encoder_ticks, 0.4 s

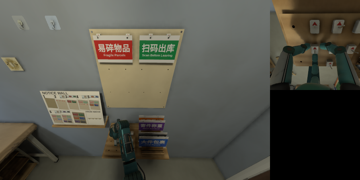R joints -102 29 87 26 -84 142, -72 477 19, 0 0 -100, 82 -58 0, 32, tips 0 -24 152, 21 12 153, -21 12 153. Torso joints 594. Base. Head 86 33. Camera 36 89 734, 6 84 -54, 100 -7 0
886,2374,3032,2345,1091,3663,32,0,-24,152,21,12,153,-21,12,153,594,0,0,2048,3026,2424

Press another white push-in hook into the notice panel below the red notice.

886,2374,3032,2345,1091,3663,11,0,-20,152,17,10,152,-18,10,152,594,0,0,2048,3026,2424
